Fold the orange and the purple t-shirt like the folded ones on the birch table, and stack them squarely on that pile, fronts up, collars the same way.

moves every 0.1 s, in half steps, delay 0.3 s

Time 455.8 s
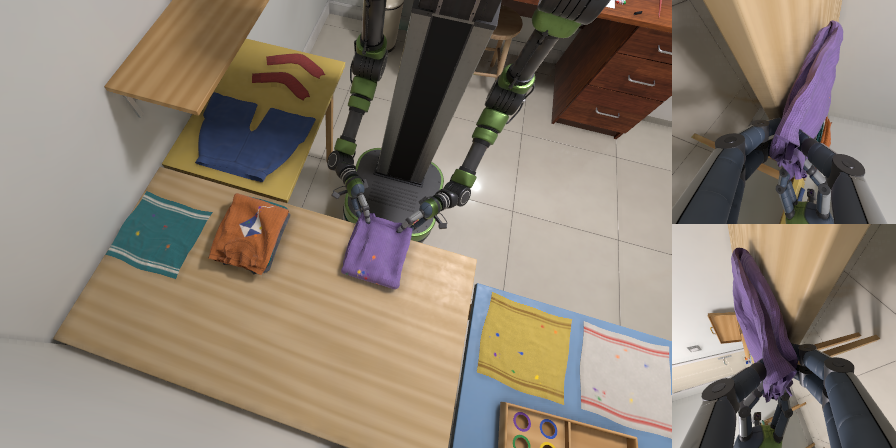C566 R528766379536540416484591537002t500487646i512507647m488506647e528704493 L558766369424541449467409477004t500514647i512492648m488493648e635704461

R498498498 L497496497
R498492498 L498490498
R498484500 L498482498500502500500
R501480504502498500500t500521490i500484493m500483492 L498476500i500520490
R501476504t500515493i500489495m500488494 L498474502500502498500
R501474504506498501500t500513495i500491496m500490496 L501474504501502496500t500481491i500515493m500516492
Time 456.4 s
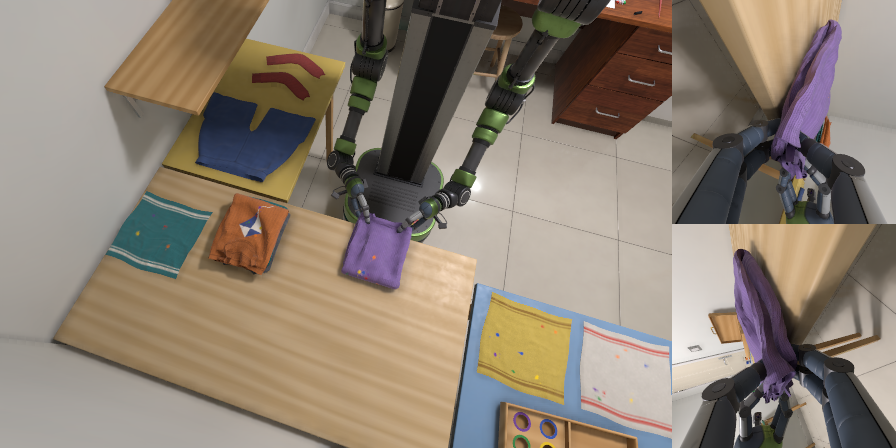C566 R528765378536540416484592537002t500487646i512506647m488506647e528704493 L558766369424541449467409477002t500513646i512492647m488495647e635704461

R500474502509500504500 L501474504504502491500t500486495i500511496m500512496
R500474500511500506500t500513495i500490496 L500474502508500488500
R500476498513500505500 L498474498507500486500m500512495
R500476498516500507500 L498476498509500486500
R499476496516502507500 L499476496509500486500
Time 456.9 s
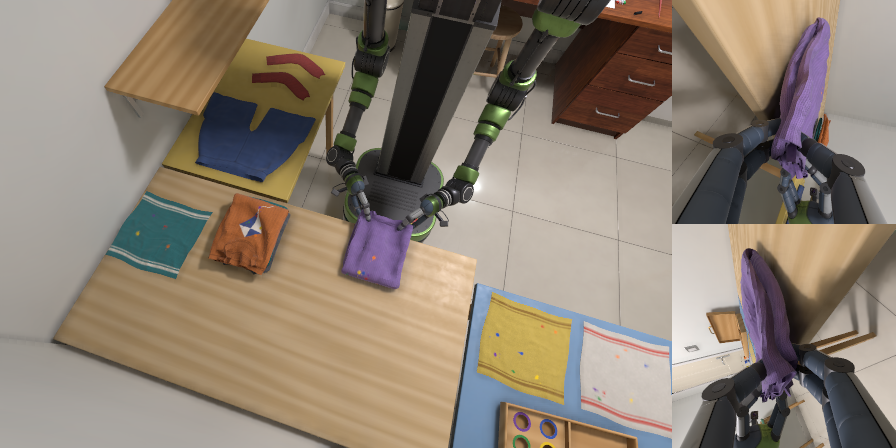C566 R528761379536544418482590540002t500487646i512507647m488506647e530703497 L558761369425544451463410476002t500513646i512492647m488495648e637703464

R501476496516502507500 L499478494509500486500
R501478494516502507500 L499478494509500486500
R498478492516500507500 L497478495511500483500
R498478492518500508500 L496478493511500483500
R498478492518500508500 L496476493511500483500
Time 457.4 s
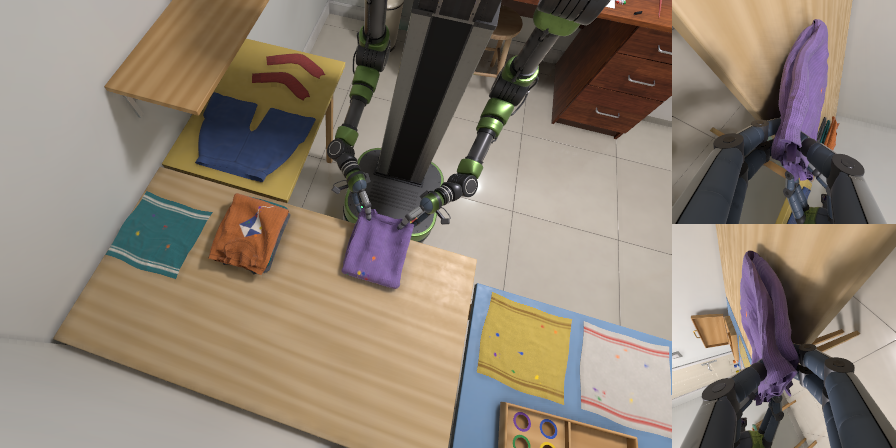C566 R528756378533555423479584551002t500487646i512507647m488506647e531701502 L557756369430555455454416470002t500513647i512492648m488495648e639702468

R498478492518500508500 L498476492511500483500
R498476492518500508500 L496476493511502483500t500486494
R498474492518502506500 L498474492511500483500
R498474492517502504500 L496472491512500487500
R496472493517502502500 L498472492512500489500
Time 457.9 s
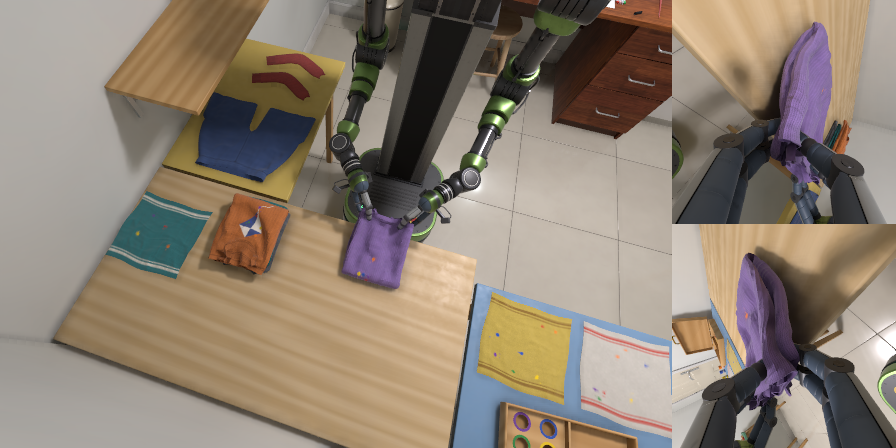C566 R527752376530566431474575561002t500487646i512507648m488506648e530701504 L557752367437567460444425464002t500513647i512492648m488495648e640701469

R496472493516500501500 L498472492512500491500
R496470493514500497500m500489495 L499472494515500493500
R499472494514500497500 L499472494515500495500
R499472494513500495500 L499472494513500495500
R499474494514500497500 L499474494513500495500
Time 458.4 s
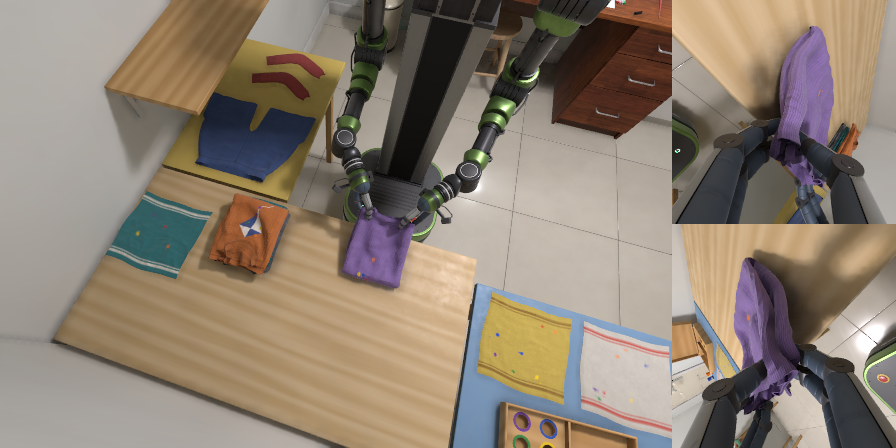C566 R527747375528575440473566570002t500487646i512507648m488506648e529701503 L556746365443575466437434458002t500513646i512492648m488495648e639702467

R497476497512500497500 L499476494512500497500
R497480497510500498500 L499480496510500498500
R498484498508500498500 L501482496508498498500
R500488498
hold
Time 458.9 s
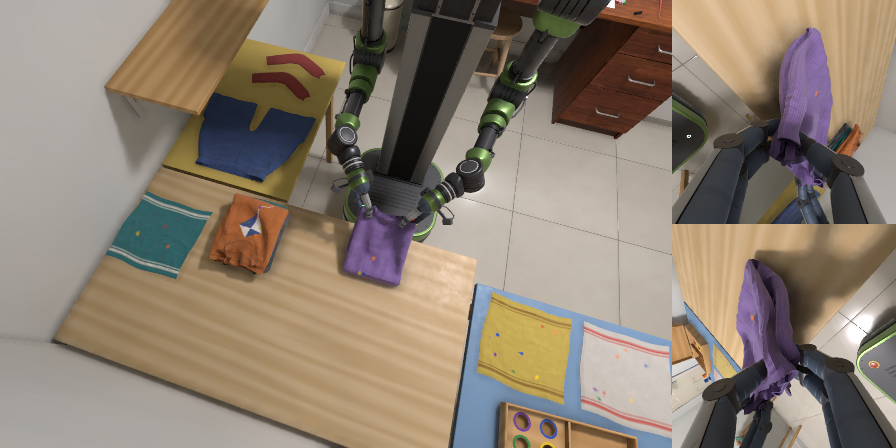C566 R526741373530580448474559576002t500487646i512507648m488506648e528702499 L556741364446580474436441452002t500513646i512492648m488495648e637703464

L500498502
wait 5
R501498504 L501498504
hold
hold
hold
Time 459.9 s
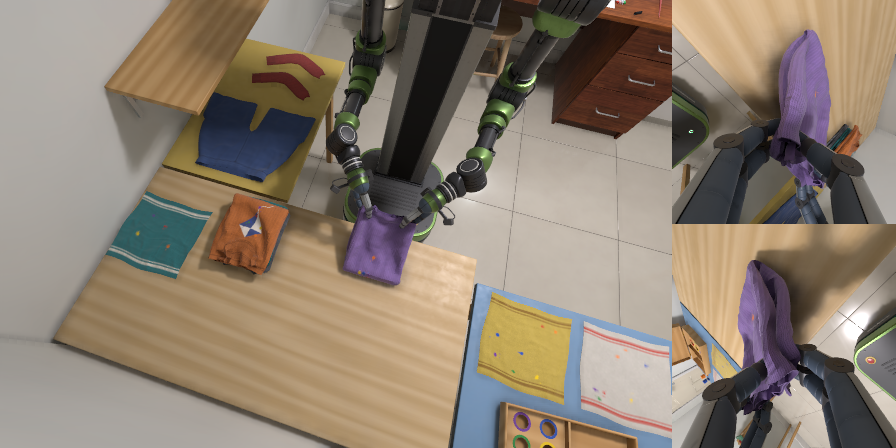C566 R526740373530581450475558578002t500487646i512507648m488506648e527703498 L556739364447581476435443450002t500513646i512492648m488495648e637703463

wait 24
R500494500504500499500 L500494500504502499500
R500490498505500497500 L500490498506500499500
R499484496509500496500 L499484496507500496500
R501480494511500495500 L499480496509500496500
R499476494514500497500 L499476496513502495500
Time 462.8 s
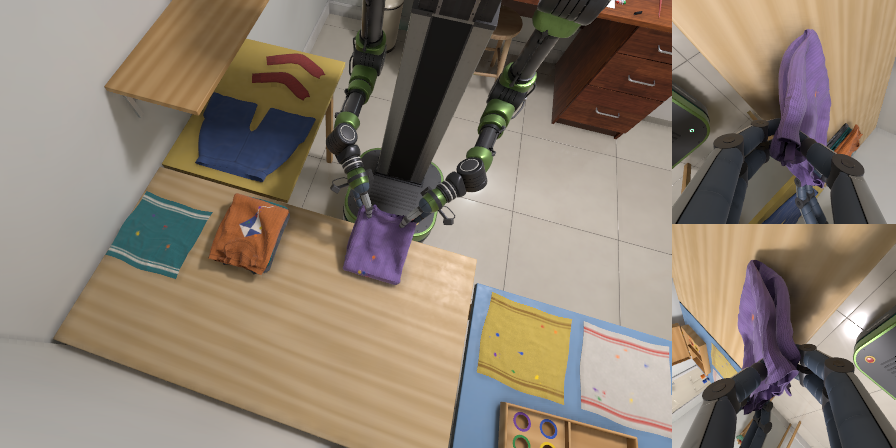C566 R526739373531581451475557578002t500487646i512507648m488506648e527703498 L556739364447581477435443449002t500513646i512492648m488495648e637703463

R499474494514500497500 L501474496515500495500
R499470496516500497500 L499472496515500495500
R499468496517500494500 L499470496515500495500
R500466498519500494500 L499468496518500496500
R500466498519500494500 L502466498520500496500
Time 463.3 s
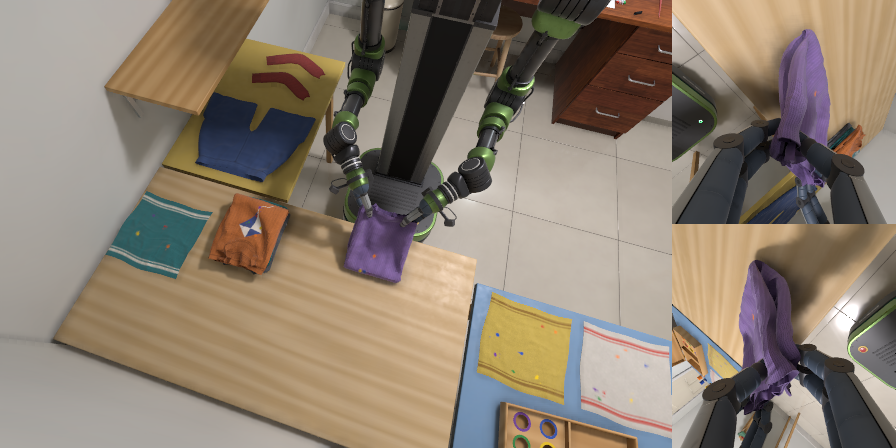C566 R526735372533585458477551583002t500487646i512508648m488506648e526704493 L556735363449585484433450445002t500513646i512492648m488495648e634704459

R500464498520500496500 L502464498519500494500
R500464498520500496500 L500462500519502494500
R500466500520500496500 L500462502519502494500
R500466502519500494500 L500460502519502494500
R500464502519500494500 L500462502519502494500
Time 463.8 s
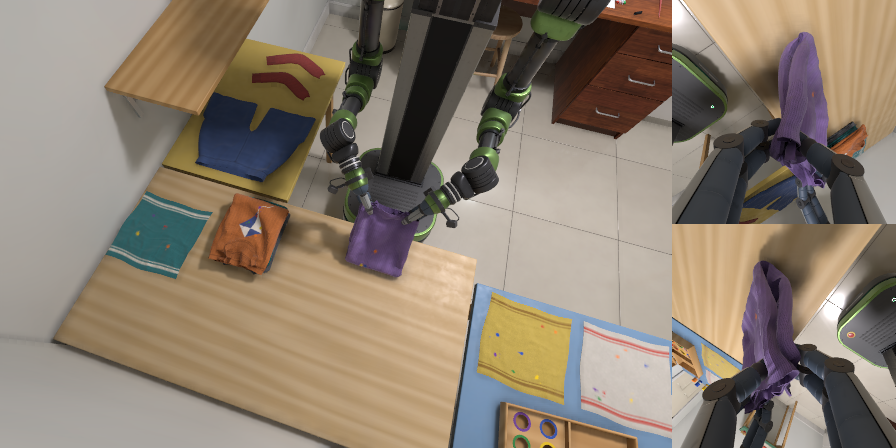C566 R526728371537588470478540589002t500487646i512508648m488506648e524705486 L556728362452588496432460439002t500512646i512492648m488495648e631705452

R498464502519500494500 L500462502518502496500
R500464502517498494500 L500464502516504497500
R501466504515498495500 L503464503514506497500
R502466508511494495500 L503466505510510500500
R500466510509492496500 L504468509506510501500
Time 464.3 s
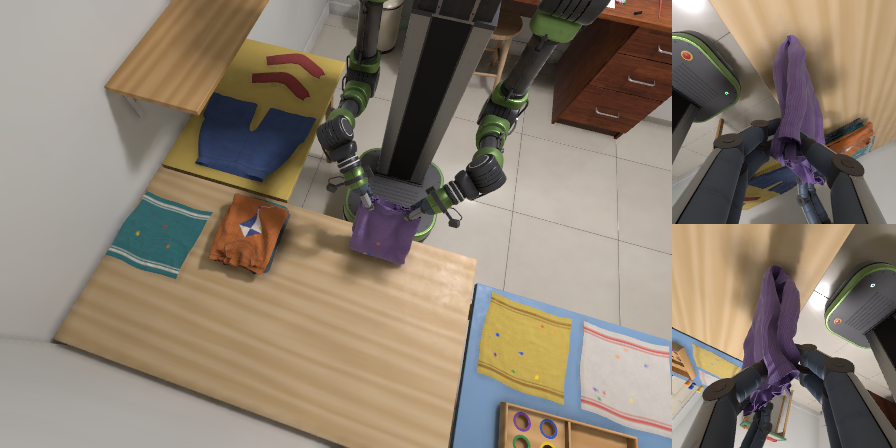C566 R526721371541590483480527594002t500488646i512508648m488506648e522705477 L556721362456589509429471435002t500512646i512492648m488495648e627705444

R503470512507492496500 L505472511504510501500
R502474510505492497500 L505476511504508501500
R504484507
R501490504 L501492504
L500496502500502500500
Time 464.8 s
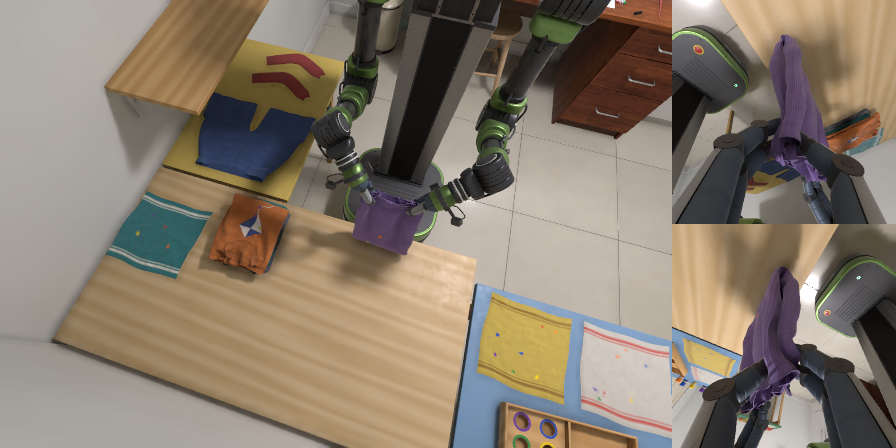C566 R526714373544589491477521595002t500488646i512508648m488506648e520705470 L556714364457589517425476438002t500512646i512492648m488494648e624705438

L500498502
hold
hold
R500496502 L500496502
R500486502e500488500 L500486502e500488500
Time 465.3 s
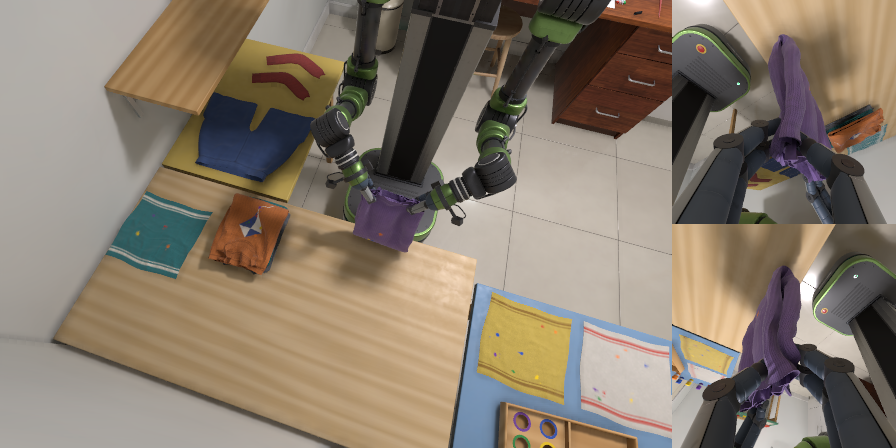C566 R526713373545589493475520595002t500488646i512508648m488506648e519705468 L556713364457588519424476440002t500512646i512492648m488494648e624705436

R500470502e500470500 L500470502e500470500
R500452502e500454498 L500452502e500454500
R501438504e499446496 L500438502e499446496
R501434504e499446494 L501432504e499446494
R500438502e499446494 L500438502e499446496
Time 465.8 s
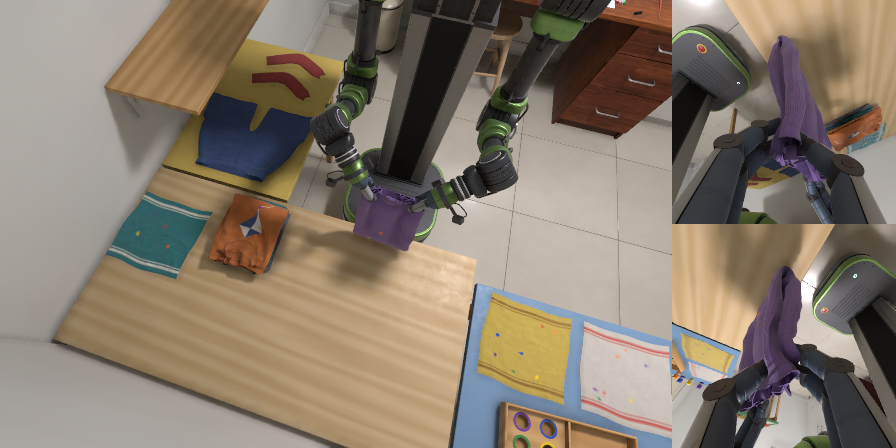C566 R526710373545589493475520595002t500488646i512508648m488506648e519703468 L556710364457588519424476440002t500512646i512492648m488494648e624703436

R500444502e499446496 L500444502e500446498
R502446502e500446498 L502446502e500446500
R502446502e500446500 L502446502e500446500
R502450502e500446500 L502450502e500446502
R500460502e501448504 L500460502e503448505
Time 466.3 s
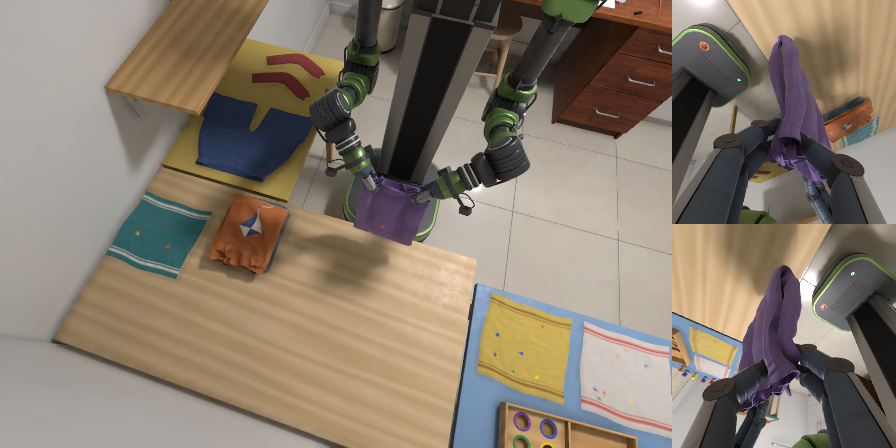C566 R526697373545589493475520595002t500488646i512508648m488506648e519692467 L556697364457588519424476440002t500512646i512492648m488494648e624692436

R500476502e501464504 L500476502e501466506
hold
hold
hold
hold
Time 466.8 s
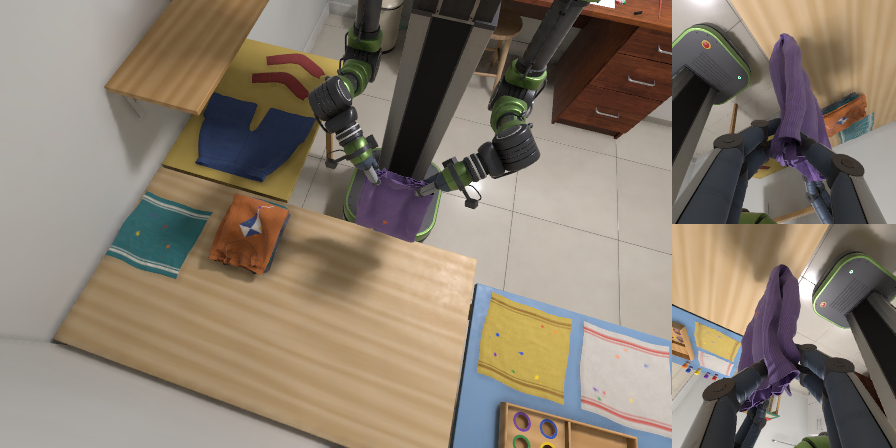C566 R527689373545589493475520595002t500488646i512508648m488506648e519681468 L556688364457588519424476440002t500512646i512492648m488494648e624681436

hold
hold
hold
B505495499
B512486496
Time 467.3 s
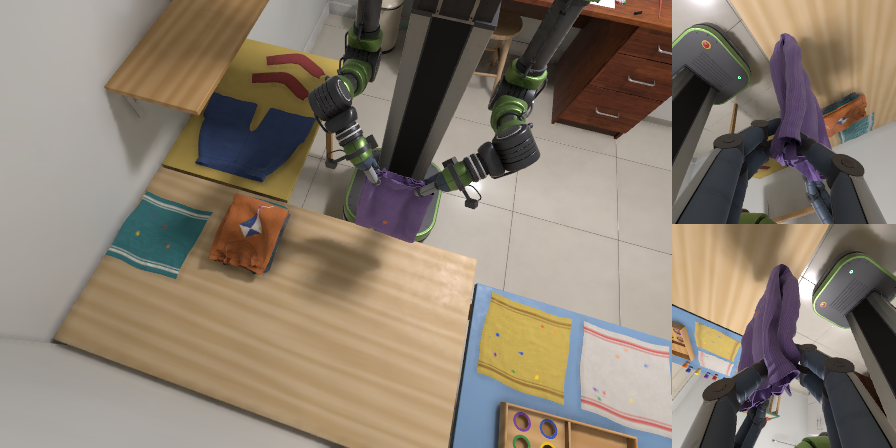C566 R526689373545589493475520595002t500488646i512508648m488506648e519681468 L556688364457588519424476440002t500512646i512492648m488494648e624681437

B522475494
B530466492
B537459490
B541454488
B543452487
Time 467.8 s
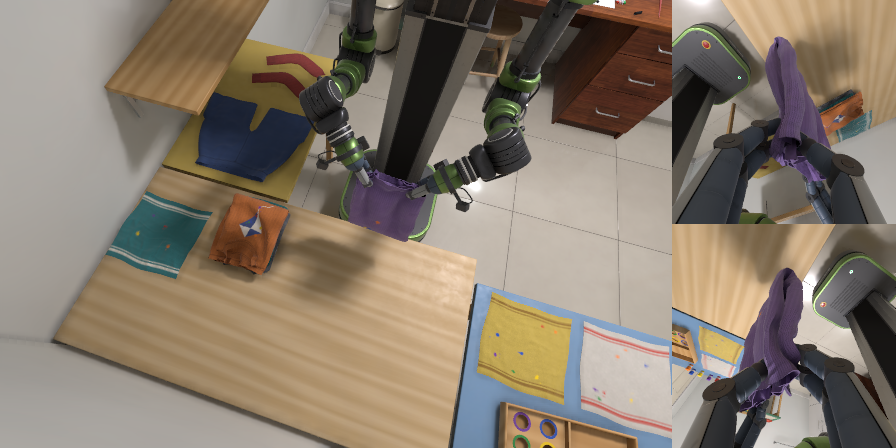C566 R519688371544589492476520595002t500488646i512508648m488506648e513681466 L548688361457588519424475440002t500512646i512492648m488494648e617680433

B543451487
B541454488
B537458490
B531465491
B524473493
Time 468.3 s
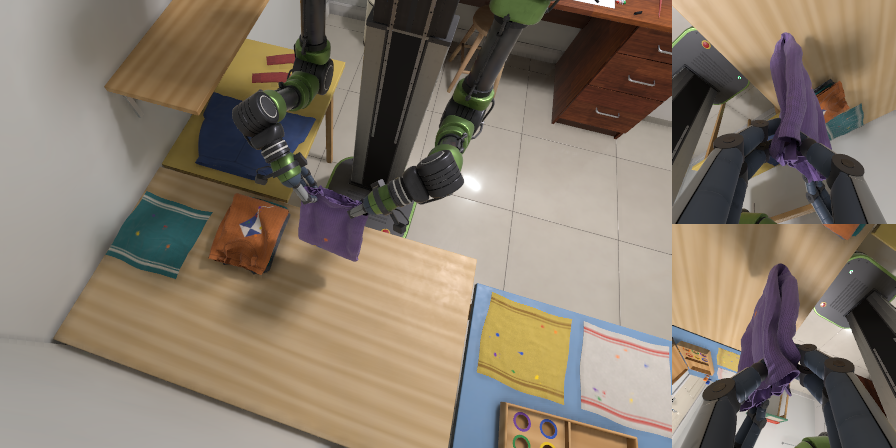C566 R482689359544589491480520596002t500488646i512508648m488506648e484681455 L512689348458588521421476444002t500512646i512492648m488494648e587680418

B516482495
L509496503
hold
hold
hold
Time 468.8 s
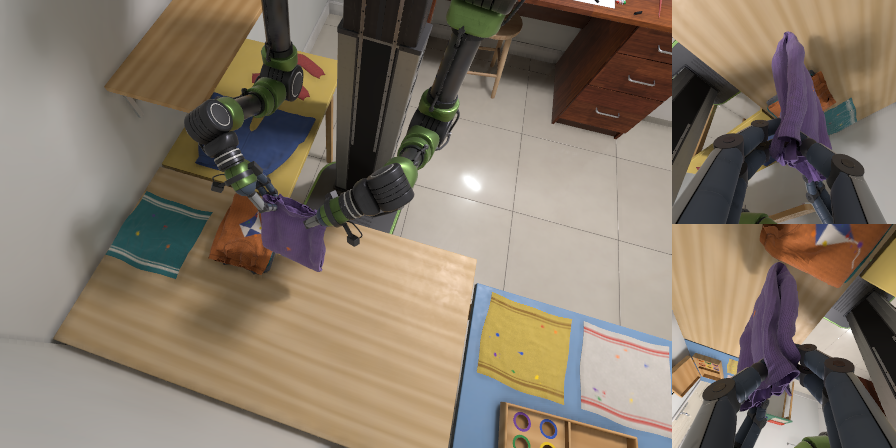C566 R461689353545589489483520596002t500488646i512508648m488506648e463681449 L490689342459589522419476446002t500512646i512492648m488494648e565681409

hold
hold
hold
hold
hold
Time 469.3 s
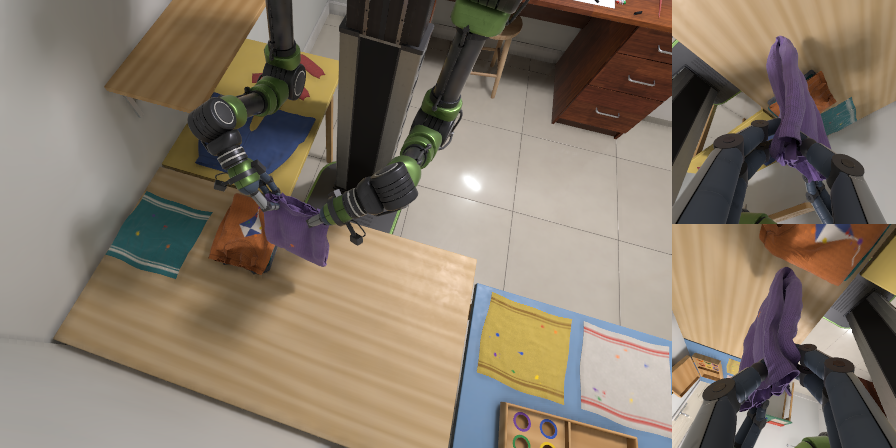C566 R463688354544589489483520596002t500488646i512508648m488506648e463681449 L492688343459588522419476446002t500512646i512492648m488494648e564680409

hold
hold
hold
hold
hold
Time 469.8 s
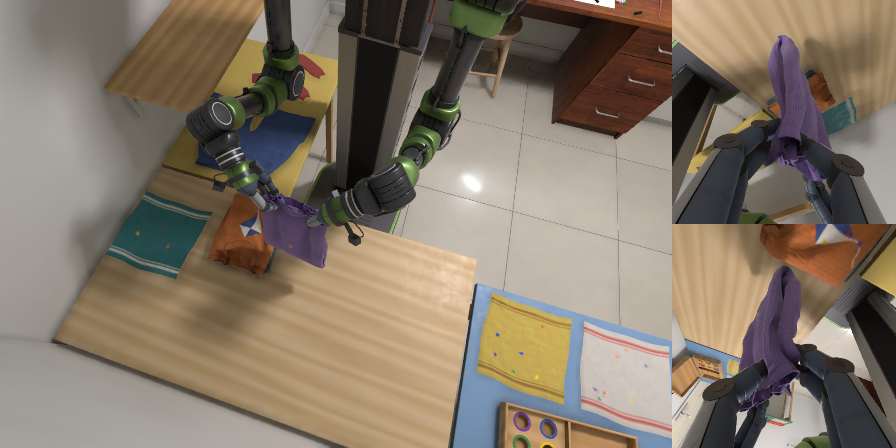C566 R462688354544589489483520596002t500488646i512508648m488506648e462681449 L491688343459588522419476446002t500512646i512492648m488494648e564681409

hold
R500498508 L500498508
R498500513 L498500515501500502500
R495500518502500499500 L496500520
R493500519 L495500525499502504500
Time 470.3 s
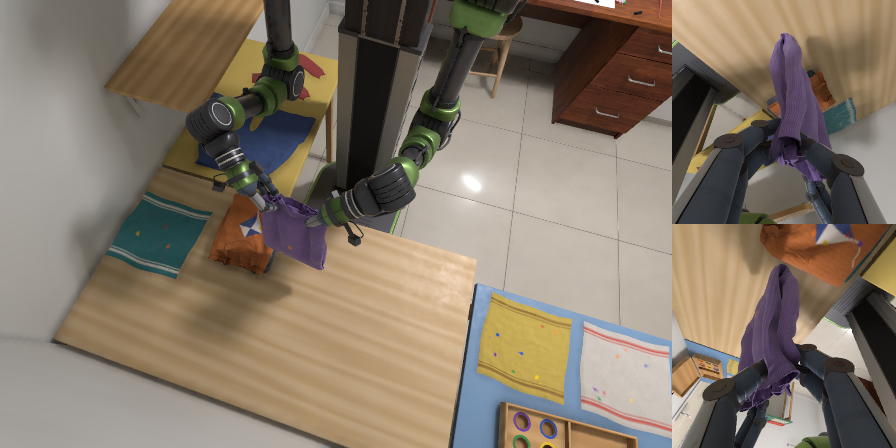C566 R462689354544589489483520596002t500488646i512508648m488506648e462681449 L491688342459588522419476446002t500512646i512492648m488494648e564680409

R492500523504500499500 L494500527499502504500
R491500526504498501500 L495502531
R490502528504498501500 L493502533501500504500
R488502531504498501500 L490502536500500506500
R485502534504500499500 L489502539500502506500
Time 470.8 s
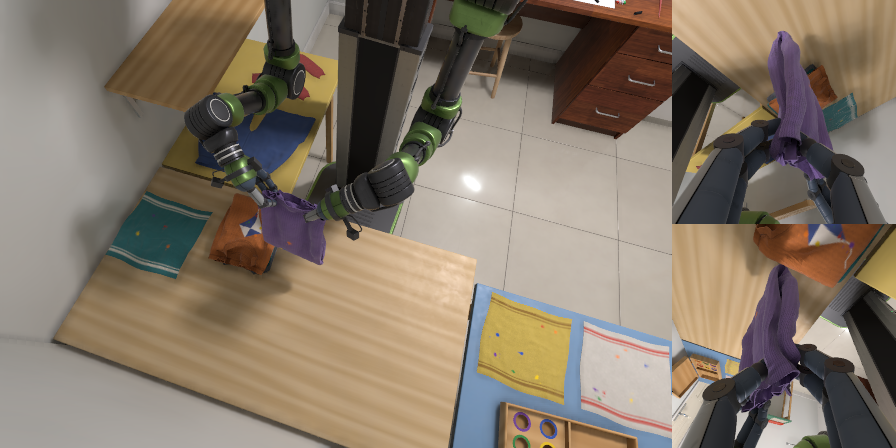C566 R461689357545589491483519597002t500488646i512508648m488506648e463681451 L490689347457587523419474447002t500512646i512492648m488494648e566681412

R484502536506500498500 L488502541500502506500
R484502538506500500500 L488504543502502506500
R484504538506498500500 L486504544500502508500
R483504541506498500500 L487504546500502508500
R481504541506498500500 L485504546500502508500
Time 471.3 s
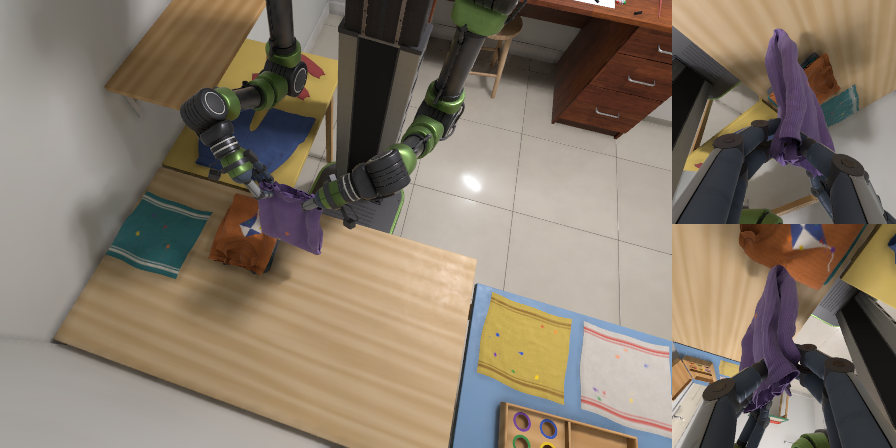C566 R458689364545589494482516597002t500488646i512508648m488506648e464681453 L487689354454586523420472447002t500512646i512492648m488494648e569681417

R479504542506498500500 L484504549500502508500
R480504544506498500500 L481504548500502508500
R480504544506500498500 L481506548502504508500
R479504546506500498500 L479506548505504509500
R477504547506500498500 L480506550507506508500
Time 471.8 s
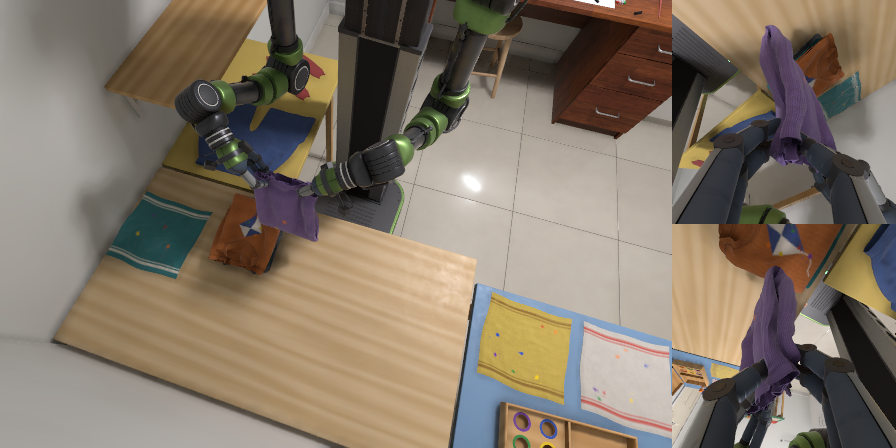C566 R454691372545589498481511598002t500488646i512508648m488506648e465681456 L484690364450583524421467448002t500512646i512492648m488495648e573681424

R477506549506500500500 L480506550507506508500
R477506549508500500500 L479506548507508508500
R477506549 L477506549507506508500
R477506549506500498500 L477506547507506508500
R477506549506498498500 L477506547507506508500
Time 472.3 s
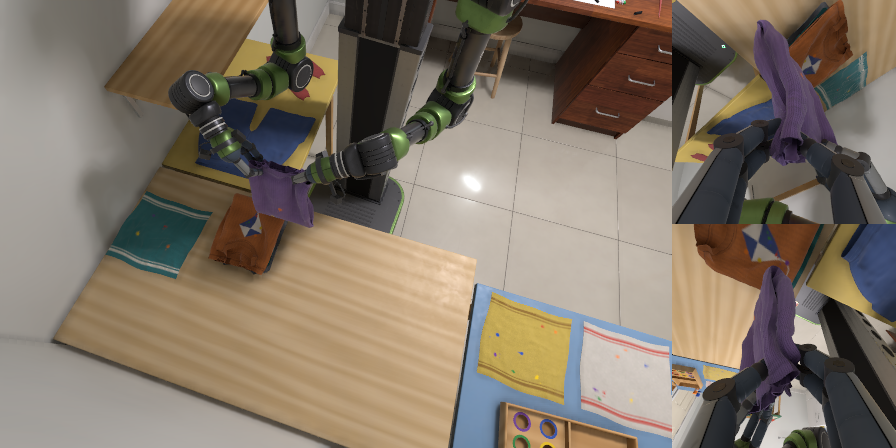C566 R449692382546589502481508598002t500488646i512508648m488506648e467681459 L479692374446579529421465450002t500512646i512492648m488495648e578680428

R477506547506500498500 L476506545507508508500
R474506546506500498500 L476508545507508508500
R473508542506500498500 L475508541507506508500
R472508540506500500500 L474508539507506508500
R473508535507500504500 L473508535506506506500
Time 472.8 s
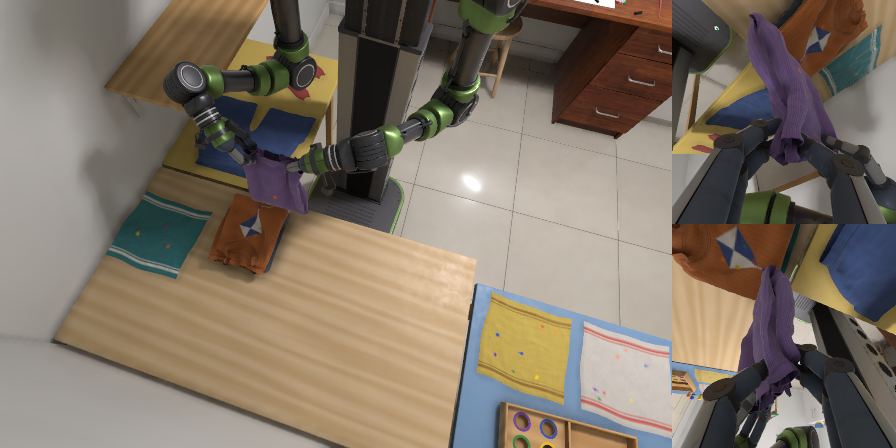C566 R443693392547588506481504598002t500488646i512508648m488506648e470681461 L474693384443574535421462452002t500512646i512492648m488495648e581679429

R474508533507502508500 L474508533508506506500
R474508531505504511500 L474508531510506505500
R476510530506506513500 L475510528512506505500
R475510528506506513500 L475512527512506505500
R477510526506506513500 L476512524511504503500
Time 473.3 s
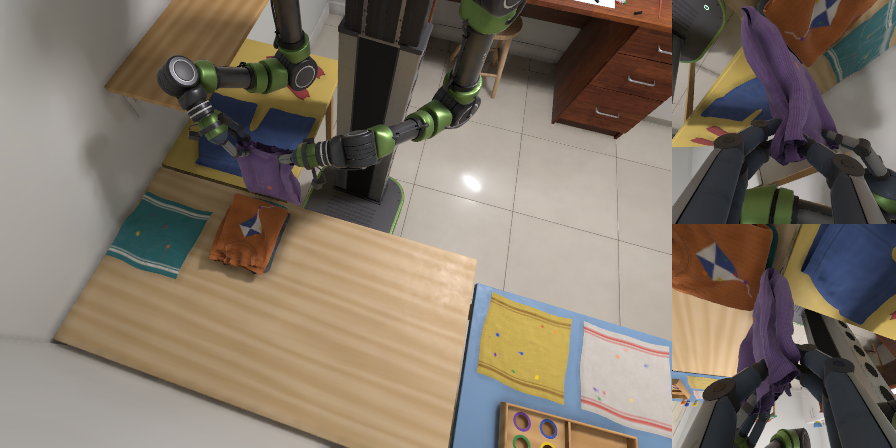C566 R437695400546588509482499598002t500488646i512508648m488506648e470681461 L468695392441570542421461454002t500512646i512492648m488495648e582679428

R478510523506504513500 L477510522509504503500
R481510520503504511500 L479510519509504501500
R482508518503504511500 L482510518507504502500
R484508517503504510500 L484508515507504502500
R486506515502502508500 L487506512505502503500
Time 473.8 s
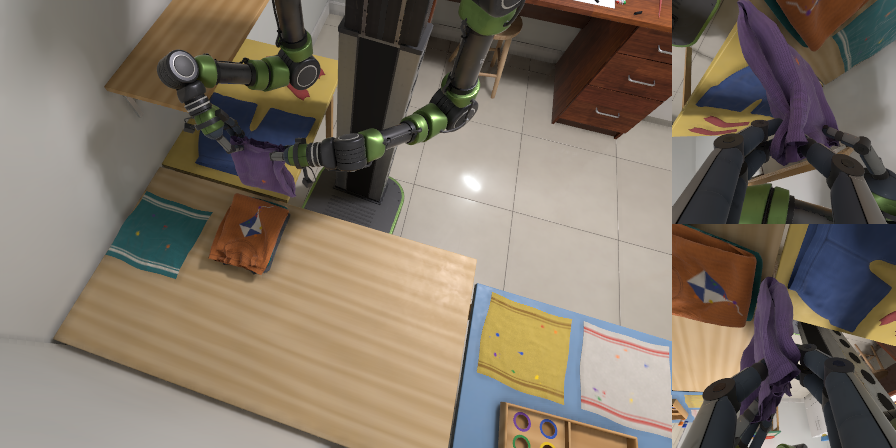C566 R432698405538592511487494599002t500488646i512508648m488506648e472681462 L462698397441564549420463453002t500512646i512492648m488495648e581680425

R489506512502502506500 L489506512505502503500
hold
R497502503 L497502505
R499500502501500502500
hold
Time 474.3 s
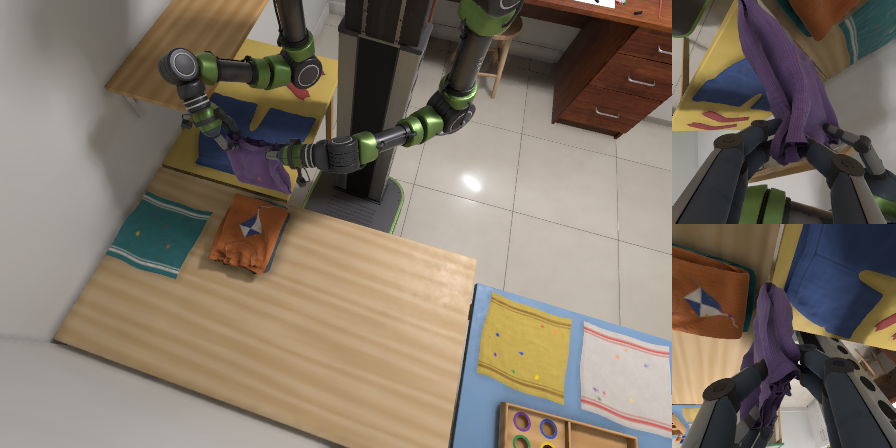C566 R428700408533594512489491599002t500488646i512508648m488506648e474680462 L458700400442561554419464453002t500512646i512492648m488495648e579680423

hold
R502498501
hold
hold
R502498501 L504498501
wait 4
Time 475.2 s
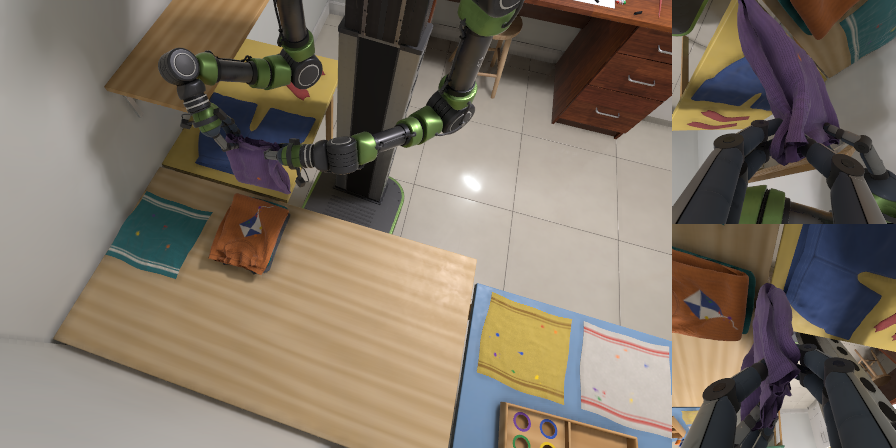C566 R428700408533594512489491599002t500488646i512508648m488506648e474680462 L458700400442561554419464453002t500512646i512492648m488495648e578680423

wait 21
R502504499501502498500 L502504499502500499500
R499510496505502494500 L501508496504502499500
R498516492506504492500 L500514492505502496500
R495518491507504489500 L497516490505502496500
R497518489507504488500 L497518489505502494500
R496518487507504488500 L495516485506502494500
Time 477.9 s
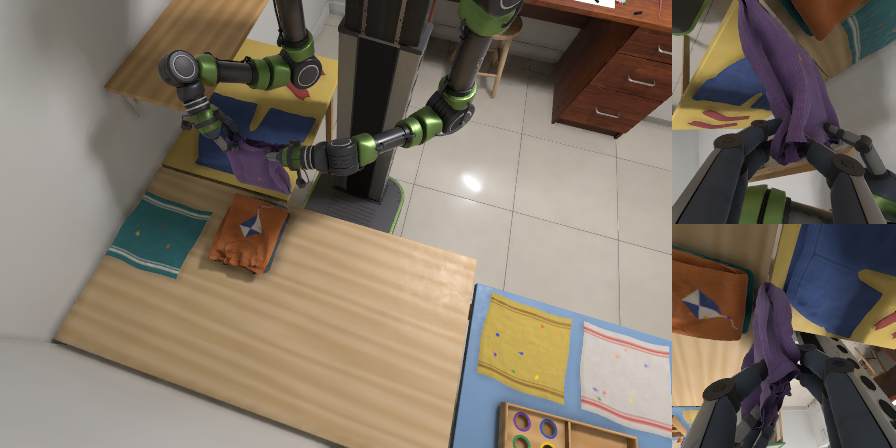C566 R428701408535593513490490599002t500488646i512508648m488506648e474680462 L458701400442560555419465453002t500512646i512492648m488495648e578680423

R494516481507502489500 L496514480
R494514479506500492500 L496514478505502494500
R494512475506496494500 L494512475503500495500
R493510471506496494500 L493510471500500494500
R492510467506496494500 L493510469500502494500
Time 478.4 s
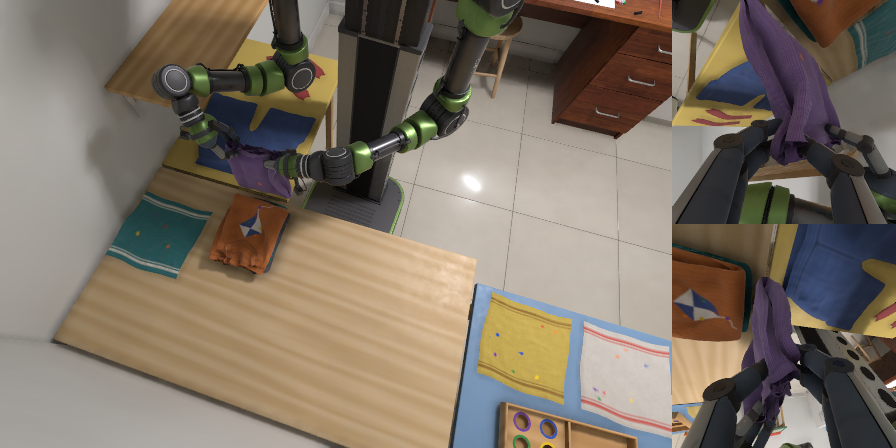C566 R427705405543589517491485599002t500488646i512508648m488506648e469681459 L457705396445560558417470453002t500512646i512492648m488494648e574681421

R491510465506496494500 L492508467500502494500
R491510463506494494500 L491510465502502493500
R491510463507494496500 L491510463502502493500
R491510463510494497500 L493510462501502491500
R493510462510494497500 L493508462501502491500
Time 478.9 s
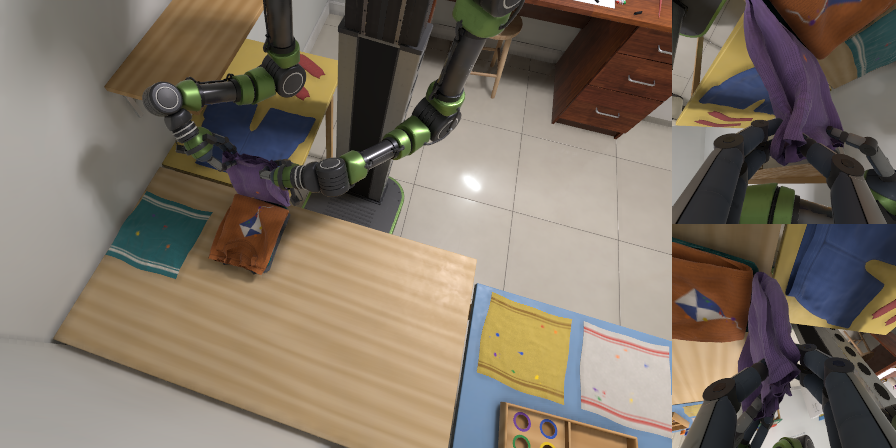C566 R425707398547585523488481597001t500488646i512508648m488506648e462681454 L455707390449562559415475454002t500512646i512492648m488494648e568681417

R493510462510494497500 L493508462503502491500
R493510462510494499500 L491510465504502493500
R491510463512494498500 L491510463504502493500
R493512462510494499500 L491512465502502493500
R491512465508496498500 L492512467501502491500
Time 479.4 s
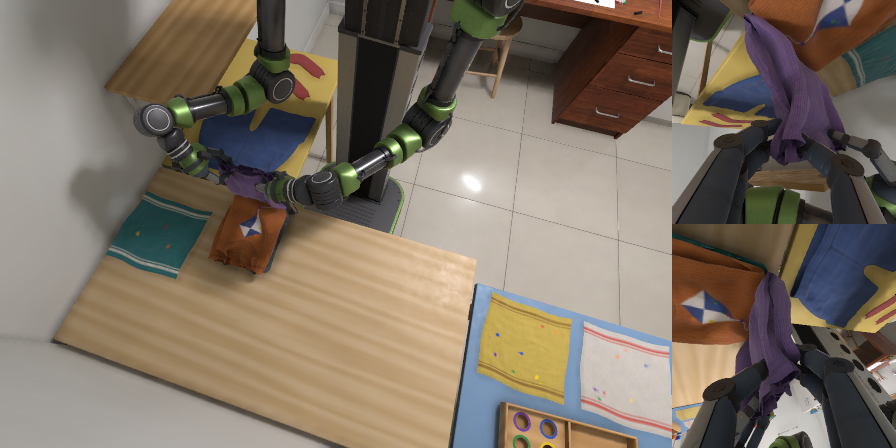C566 R423710390548582531482474595001t500488645i512508648m488506648e455680447 L453710382454564562413481454002t500512646i512492648m488494648e562681411

R492514467506498498500 L492514467503500491500
R493514471503500497500 L493514469503500491500
R494514473 L493514471504500493500
R494514473 L494514473504500493500
R494514475499500498500 L496514474503500491500
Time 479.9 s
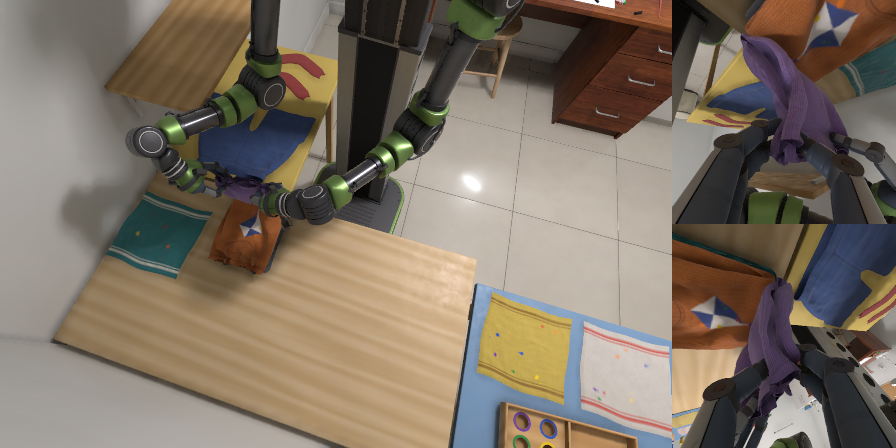C566 R421713382548579538479468592001t500488645i512508648m488506648e449678440 L451713374458565564412488455002t500512646i512492648m488494648e555679405

R497516476501502498500 L497514476503500491500
R496514478 L497516478504500493500
R496514480 L496514480502500493500
R497512484499500498500 L497514482503500495500
R498510486 L498510486503500495500
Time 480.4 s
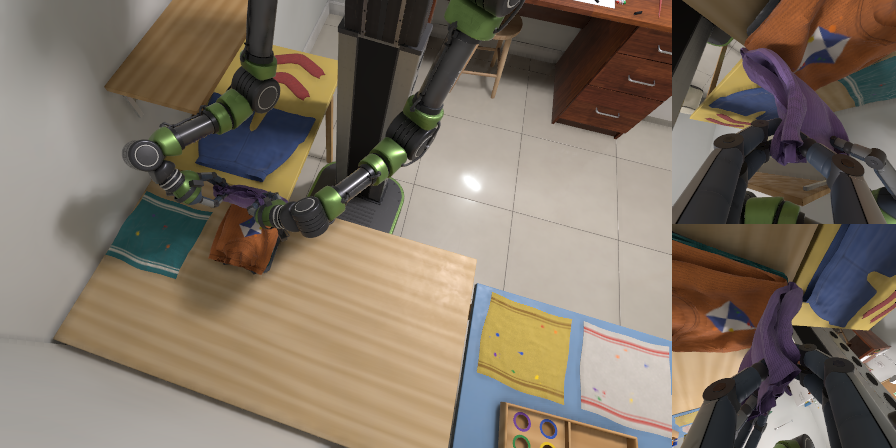C566 R419716376550577539479468592001t500488645i512508648m488506648e446676435 L449716368463565566411495455002t500512646i512492648m488494648e550677399

R498510488 L498510488
R500506492500500500500 L500506494501500498500
L501502498499500498500
hold
hold
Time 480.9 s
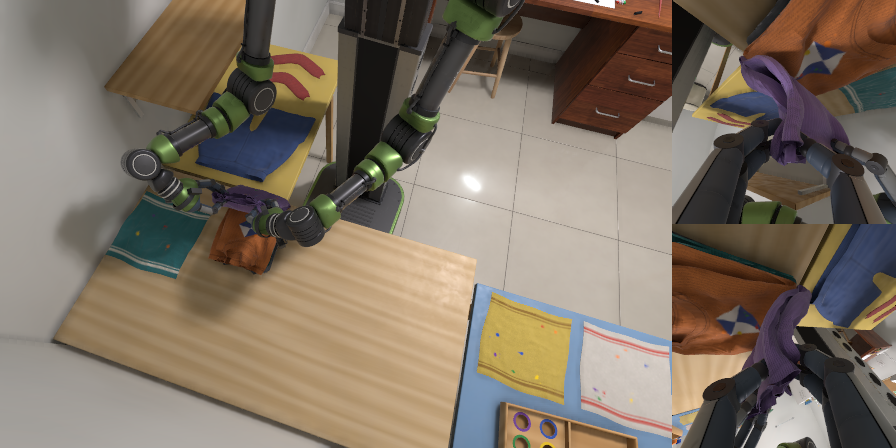C566 R418719373551577539478468592001t500488645i512508648m488506648e444675432 L448719364465565568411499455002t500512646i512492648m488494648e546676395

L502498501
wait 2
R501500496 L501500496501500498500
R499504490499502498500 L498504488
R497508482 L496508480503498495500
R495512476499502496500 L497512476504498493500
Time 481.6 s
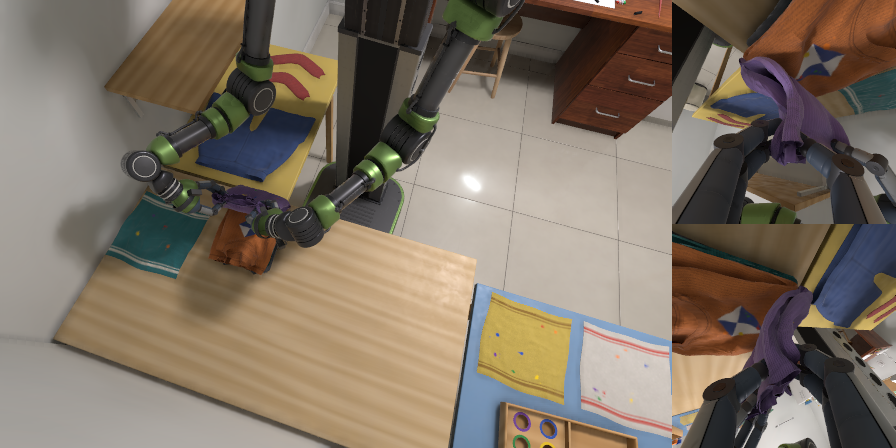C566 R418719372551577539478468592001t500488645i512508648m488506648e443675432 L448719364465565567411500455002t500512646i512492648m488494648e545675395

R494514473499502496500 L494514473503496491500
R493516471499502496500 L495516470505496490500
R493516469499504496500 L493518469505496490500
R493518469 L494520466505498490500
R493520469499502496500 L492520467505496488500
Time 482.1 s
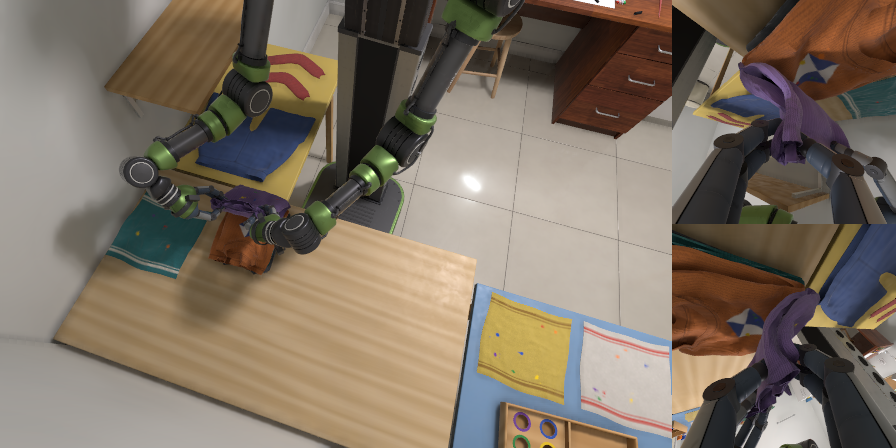C566 R417722368553576538479469593001t500488645i512508648m488506648e441673429 L447721360468565569411504454002t500512646i512492648m488494648e542673391

R495522468 L494520466504496486500
R495522468 L495522468506494486500
R495522470502500499500 L495522470506494486500
R494520475 L494520475504494486500
R495518476 L495518476503494489500
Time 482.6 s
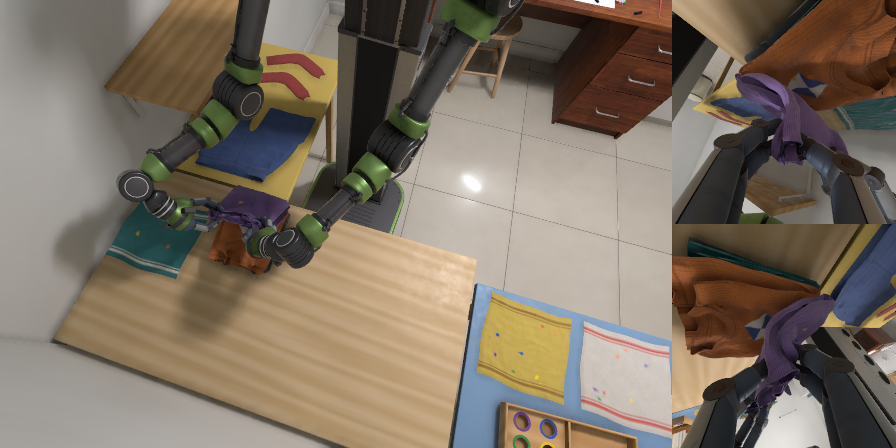C566 R415726361556574537479470593001t500488645i512508648m488506648e436670423 L445726353471565570413514452002t500512646i512492648m488494648e536668383

R497516482 L496516480503496489500
R498512486 L499514484503496491500
R500506492
R501502496
R502500499501500502500
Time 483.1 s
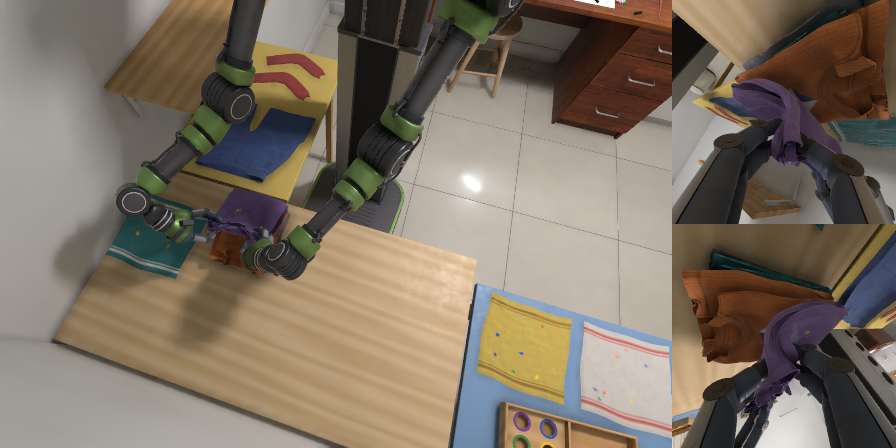C566 R414731356557573538479469593001t500488645i512508648m488506648e432665416 L444731347474564572417524449002t500512646i512492648m488494648e529662376

R502498501
hold
L502498501
hold
hold
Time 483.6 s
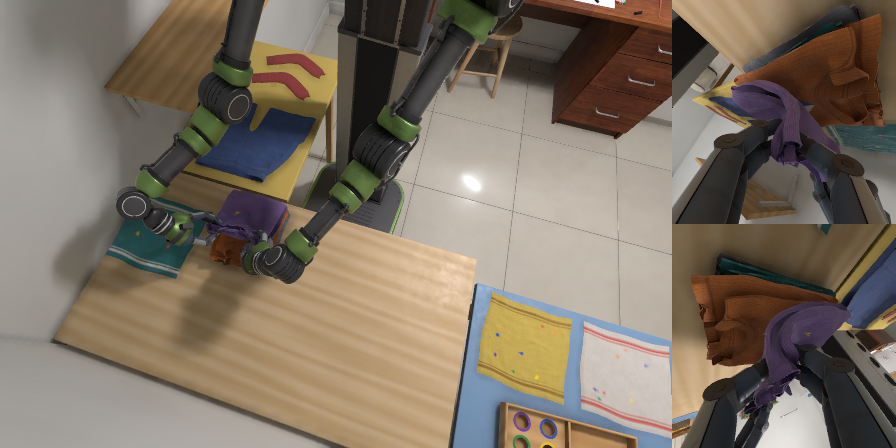C566 R413732354556573538479468593001t500488645i512508648m488506648e431664415 L444732346475564572419527448002t500512646i512492648m488494648e527660374

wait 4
R502500499 L502500499499498498500
R501504498 L501504498
R502508493 L501508496501496496500
R501512491 L500512494500494494500
R498514488502500499500 L499514490500492492500
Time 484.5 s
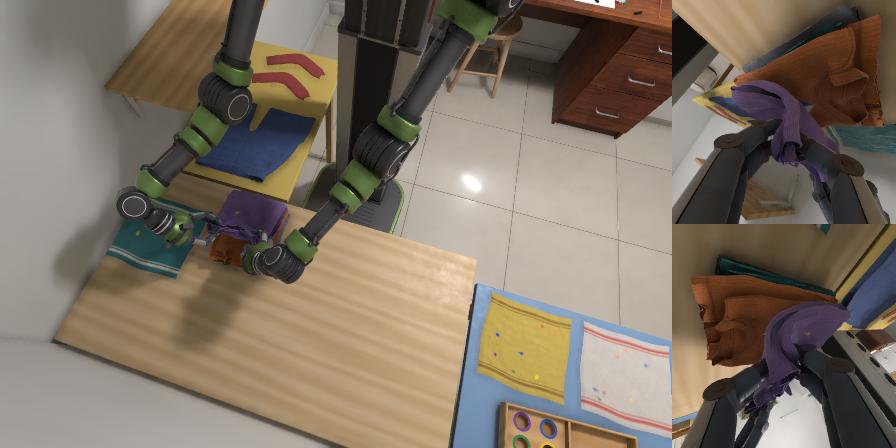C566 R413732354556573538479468593001t500488645i512508648m488506648e431664415 L443732346475565572419527448002t500512646i512492648m488494648e527659373

R498516488 L499516490499492490500
R498518488 L499518490499492490500
R499520490 L501520491497492490500
R499520490 L501518489496492495500
R500518492499502502500 L501518491493492498500
